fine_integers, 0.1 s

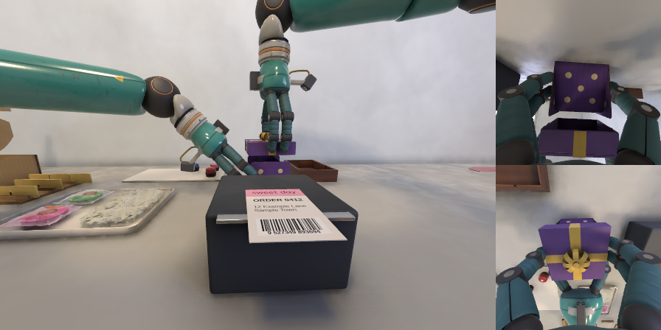R 512 -137 111, 0 0 -100, -100 9 0, 85, tips 0 -55 146, 12 48 147, -12 48 147. L 516 -97 36, -8 -73 -68, 100 -10 -1, 77, tips 0 51 146, 12 -43 147, -12 -43 147. Base. Camera 179 -19 137, 96 -19 -21, -20 -98 0
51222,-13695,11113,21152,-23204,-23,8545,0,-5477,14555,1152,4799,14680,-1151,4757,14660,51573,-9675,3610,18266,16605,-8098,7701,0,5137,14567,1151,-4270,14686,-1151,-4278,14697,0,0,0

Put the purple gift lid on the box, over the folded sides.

51227,-13689,10237,21057,-23300,-19,7060,0,-4834,14591,1152,4331,14683,-1152,4173,14659,51565,-9666,3433,18281,16631,-8096,6227,0,4496,14599,1152,-3750,14673,-1152,-3688,14678,-1,11,0
